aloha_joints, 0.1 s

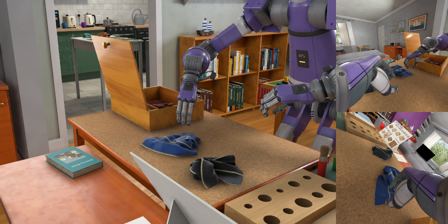R joints 61 43 -54 101 48 -50 4, 526 -121 841, 10 0 -99, 74 67 8, 32, tips 15 23 125, 21 70 125, 4 70 125, -12 71 122. L joints 17 47 -2 118 89 -48 -9, 418 157 932, 0 -64 -77, -86 39 -32, 24, tips 15 -27 124, 21 -66 125, 4 -66 125, -13 -66 121. Torso joints 454. Base. Camera 1250 804 1239, -54 -79 -30, -82 57 -1
[0.289, 0.815, -0.035, 2.062, 1.552, -0.845, -0.149, 0.25, 0.015, -0.027, 0.124, 0.021, -0.066, 0.125, 0.004, -0.066, 0.125, -0.013, -0.066, 0.121, 1.062, 0.759, -0.944, 1.762, 0.840, -0.876, 0.067, 0.34, 0.015, 0.023, 0.125, 0.021, 0.070, 0.125, 0.004, 0.070, 0.125, -0.012, 0.071, 0.122, 0.454, 0.000, 0.000, 0.000]

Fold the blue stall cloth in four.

[0.289, 0.815, -0.035, 2.061, 1.553, -0.845, -0.149, 0.25, 0.015, -0.027, 0.124, 0.021, -0.066, 0.125, 0.004, -0.066, 0.125, -0.013, -0.066, 0.122, 1.128, 0.756, -0.989, 1.686, 1.054, -0.866, -0.185, 0.34, 0.015, 0.023, 0.124, 0.021, 0.071, 0.126, 0.004, 0.071, 0.126, -0.012, 0.071, 0.122, 0.454, 0.000, 0.000, 0.000]
